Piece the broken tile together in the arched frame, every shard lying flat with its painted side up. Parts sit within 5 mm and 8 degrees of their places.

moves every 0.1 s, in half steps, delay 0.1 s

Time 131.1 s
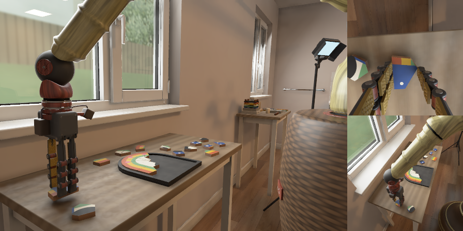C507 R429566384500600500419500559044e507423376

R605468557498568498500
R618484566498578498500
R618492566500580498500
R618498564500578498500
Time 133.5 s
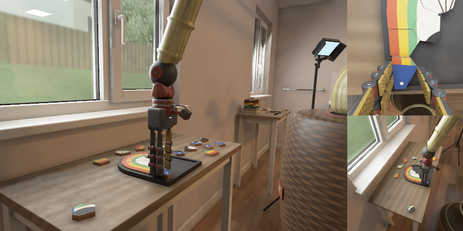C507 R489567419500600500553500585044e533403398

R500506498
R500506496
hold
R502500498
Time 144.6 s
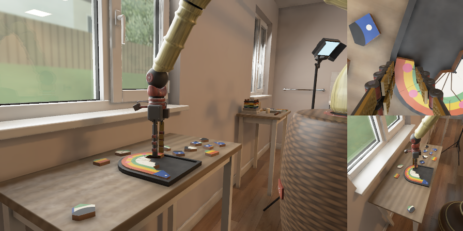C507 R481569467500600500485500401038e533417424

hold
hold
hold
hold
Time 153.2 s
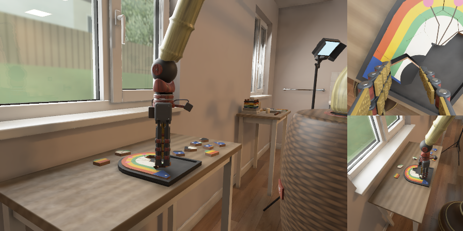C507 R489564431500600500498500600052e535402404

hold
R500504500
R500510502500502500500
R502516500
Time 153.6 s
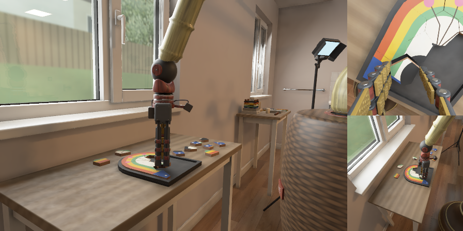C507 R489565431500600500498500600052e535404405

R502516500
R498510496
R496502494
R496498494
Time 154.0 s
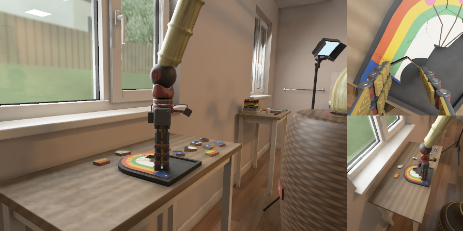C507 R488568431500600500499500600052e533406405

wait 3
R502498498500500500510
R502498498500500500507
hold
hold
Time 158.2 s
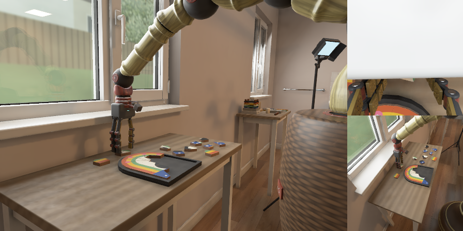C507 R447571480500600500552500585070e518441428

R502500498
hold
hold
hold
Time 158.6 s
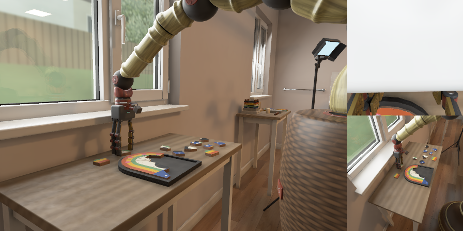C507 R447571480500600499552500585064e518441428

hold
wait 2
R502496498500500500495
hold
hold
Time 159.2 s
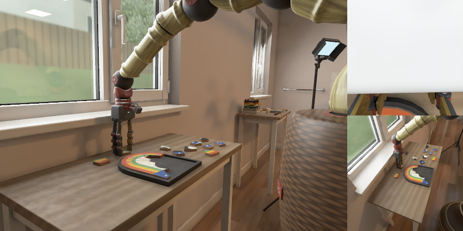C507 R447571480500600499552500585054e518442428

hold
hold
R504496496
hold
hold
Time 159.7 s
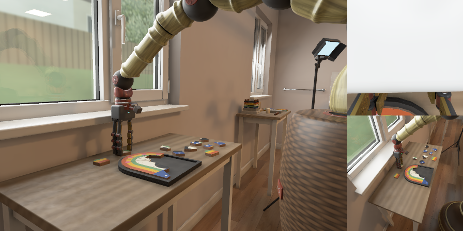C507 R447571480500600499552500585054e518441428

hold
R504480496
R507464491500502500500
R523448484502504502500
R544448470500508500500
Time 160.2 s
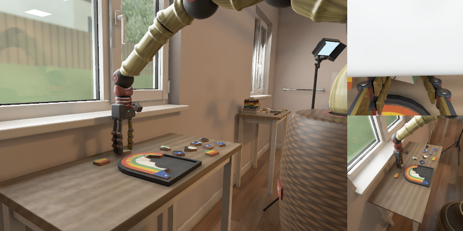C507 R447568479500600500553500585054e519435426

R572458452500512500500
R593472436498516498500
R606486429498518498500
R603494431500518498500
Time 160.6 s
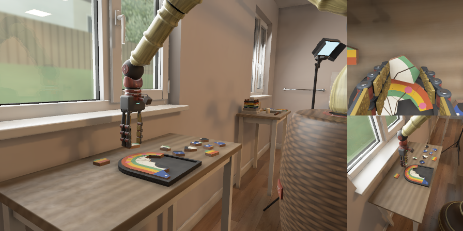C507 R460561471499600500559500581054e526422422

R589506438500516498500
R572514450498514498500
R549514466498510498500
R530512477500506500500
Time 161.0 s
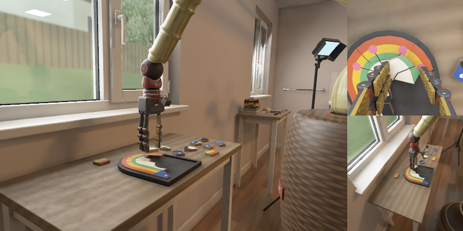C507 R478562459500600500568500573054e533411418

R515506489500504500500
hold
R502494498
hold
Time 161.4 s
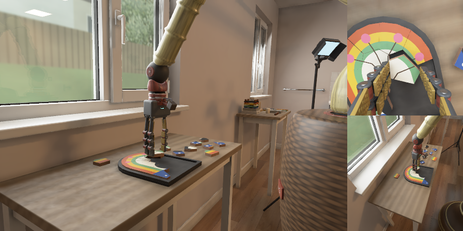C507 R482564457500600500571500571054e534410417

hold
R500502500
R500510500
R500516500
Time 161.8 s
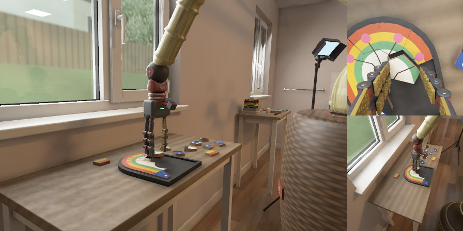C507 R482564457500600500571500571054e534410417

R500516498
R496510500
R494502501
R494496503
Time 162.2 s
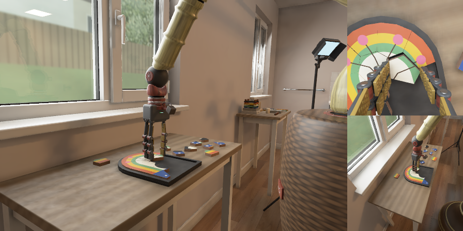C507 R481568457500600500571500571054e533413418

hold
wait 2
R502496498500500500510
R500496498500500500507
hold
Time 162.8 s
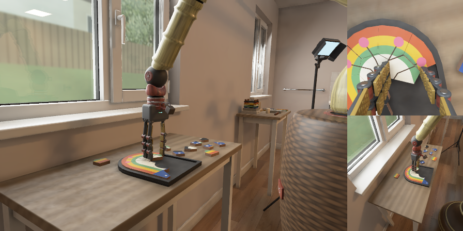C507 R481568457500600500571500571054e532414419

hold
hold
hold
hold
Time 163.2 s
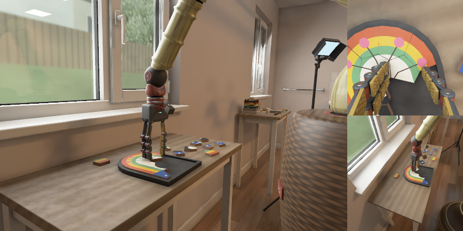C507 R480568457500600500570500571061e532414418

hold
R502498498
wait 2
R502496498
hold
R502494498
R504482500500502500500
R506470503500506500508
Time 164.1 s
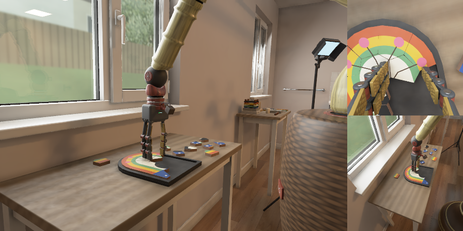C507 R481568457500600500570500571061e532414418

R519460516500514500500
R535462531500522500500
R557474557500534500500
R573488578500546500500
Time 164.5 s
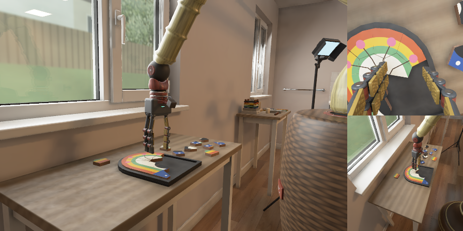C507 R484562461500600500576500565067e536409419

R586498589500554500500
R586500591500554500500
R586500589502554500500
R582500585502554498500
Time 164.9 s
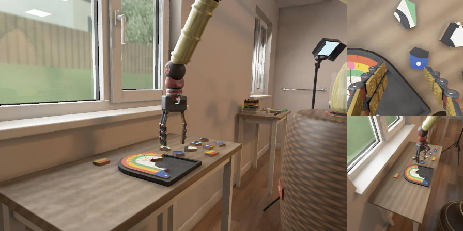C507 R499561478499600499594501535069e545409428

R572506572502550498500
R557514559502542498500
R541518539502530500500
R524510524502520500500
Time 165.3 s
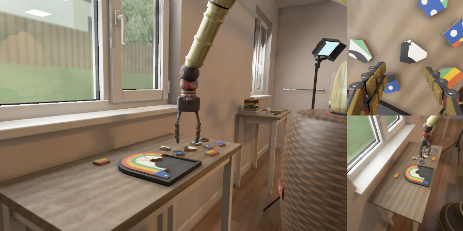C507 R515564495500600499600500498069e554413439

R513504507502512500500
R504498500e491504515
Re491502513
hold
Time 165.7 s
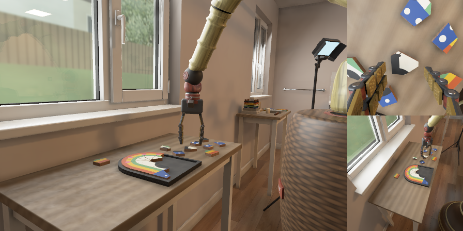C507 R517565497499600500600501490069e554413440

hold
hold
R502508498
R500518500500498500500
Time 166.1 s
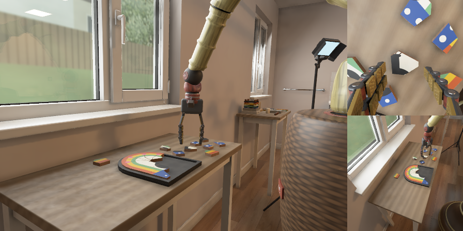C507 R517565497500600500600500491069e554413440

R500524500
R500518500
R502512498
R502504496500500500481
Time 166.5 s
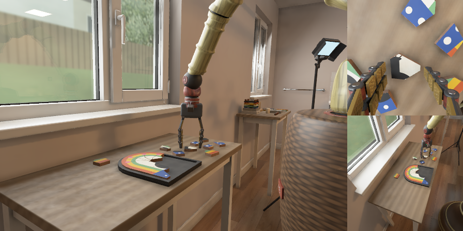C507 R517570497500600500600500492069e553416442

R502498498
R502498498
hold
R500498498
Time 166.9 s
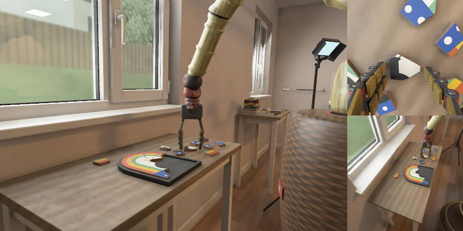C507 R517571497500600500600500492069e553417442

hold
hold
hold
hold
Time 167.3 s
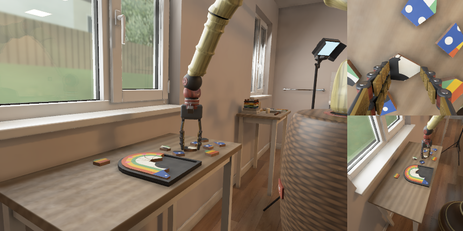C507 R517571497500600500600500492055e552417442

R502496498500500500494
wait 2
R502480496500498500500
R497464490500494500500
R486450475502484500500
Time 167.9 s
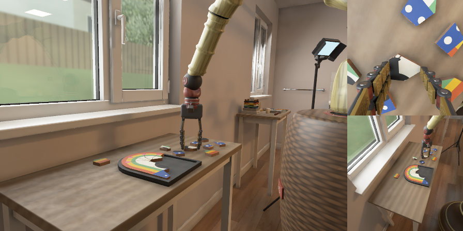C507 R517569497500600500600500493055e553417442

R476450452500472500500
R457458423500454500500
R441470401500440500500
R434486385500432500500
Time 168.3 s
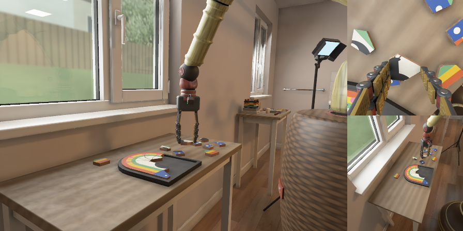C507 R510561486500600500599500516054e551409435

R434494383498430500500
R434498385498428500500
R435498391498430500500
R444508402498436500500
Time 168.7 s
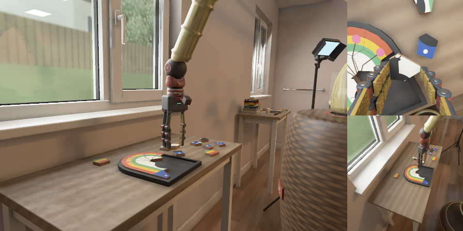C507 R495560461500600500575500566054e541404419

R455514420498446500500
R471516444498460500500
R483512465500472502500
R493506485500486502500
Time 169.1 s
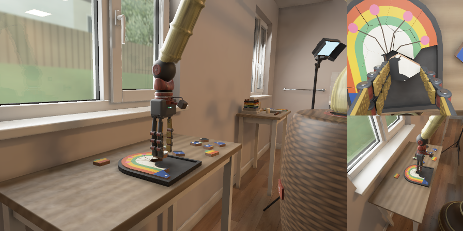C507 R488563449501600500554500584054e537405414

hold
hold
hold
hold
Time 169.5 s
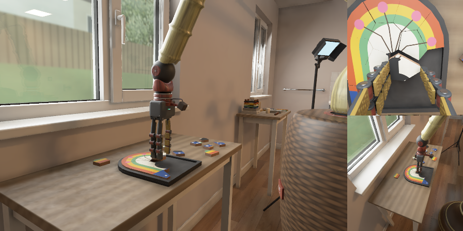C507 R487564448500600500550500586054e536406413

R500502498
R500510500
R500516500
R500516500
R496510498
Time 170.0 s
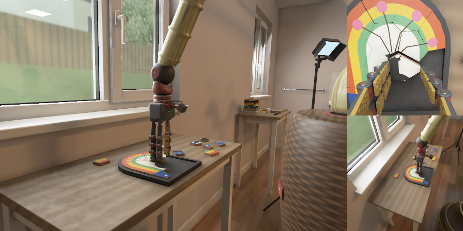C507 R487566448500600500551500586054e535407414

R496502498
R496498498
hold
hold
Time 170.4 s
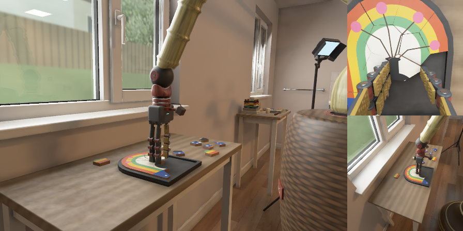C507 R486568448500600500551500586054e534409414

hold
R502496498500500500510
R502496498500500500507
hold
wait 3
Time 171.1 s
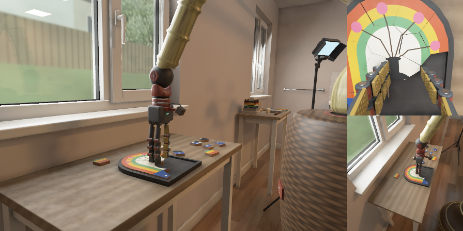C507 R486568448500600500551500586062e533409414

hold
hold
R502484500500502500500
R504470504500504500496
R514454521500506500500
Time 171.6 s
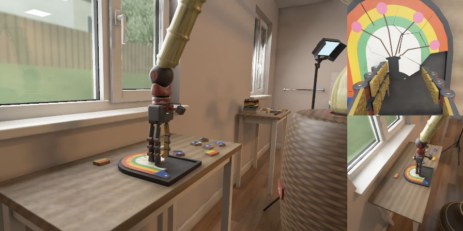C507 R486565448500600500552500586062e534407414

R528452542500508500500
R542466575500514500500
R556486596500518500500
R563498609500520500500
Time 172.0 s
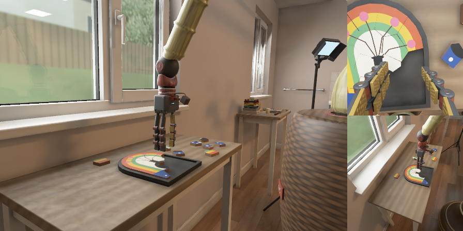C507 R492559459500600500558500582058e539404417

R564498611500522500500
R564498611502522500500
R563494609502522500500
R565496607502522498500
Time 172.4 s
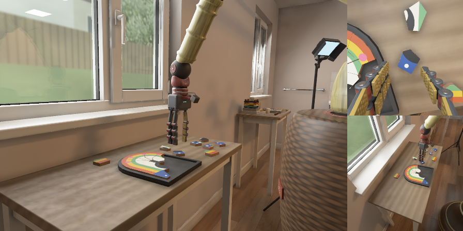C507 R506559484499600499570501571058e549408432

R565496607502522498500
R563496609502522500500
R563496609502522500500
R563494609502522500500
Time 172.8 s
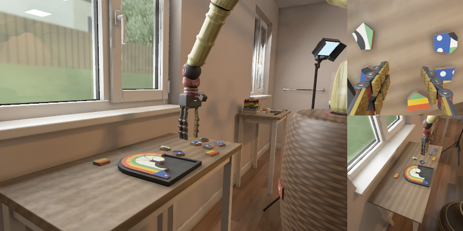C507 R517559504499600499579501561058e555412441

R563498607502522498500
R561504607502522500500
R561512603502522500500
R554516592502520500500
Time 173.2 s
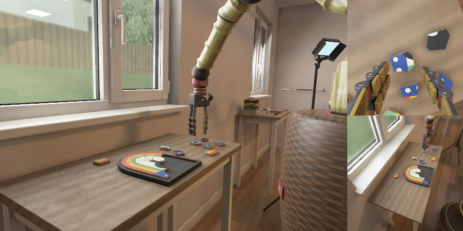C507 R529560526499600499588501548058e562420452

R544516573502516498500
R530514550504512500500
R518510529504508500500
R509502511
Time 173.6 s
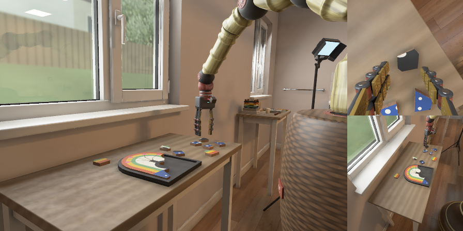C507 R538565541500600499593501538058e567431461

hold
hold
hold
hold
R500508498
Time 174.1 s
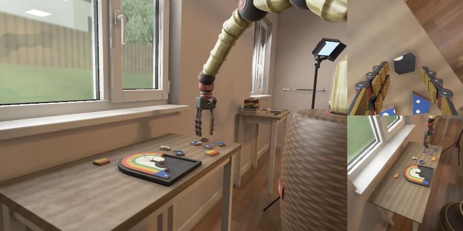C507 R538565542500600500593500537058e567432461

R500520498
R502526496
R502520498
R502510498
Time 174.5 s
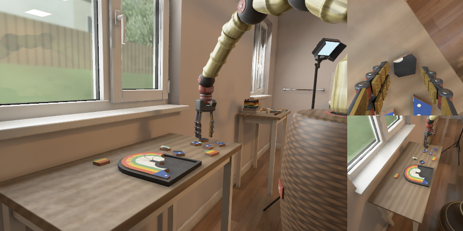C507 R538569542500600500593500537058e567435462

R502504498500500500481
hold
R502500496
hold
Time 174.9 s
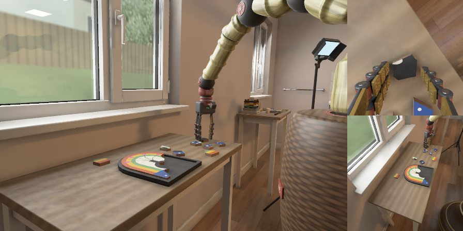C507 R538571542500600499593500537058e567436462

hold
hold
hold
hold
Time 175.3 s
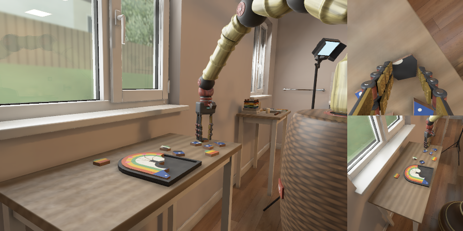C507 R538571542500600500593500537043e567436462

hold
R500496498500500500494
hold
hold
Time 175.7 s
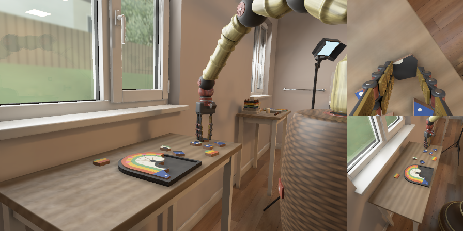C507 R538571542500600499593500537043e567436462

hold
R501480494502502500500
R499464490502506500500
R490450473500510500500
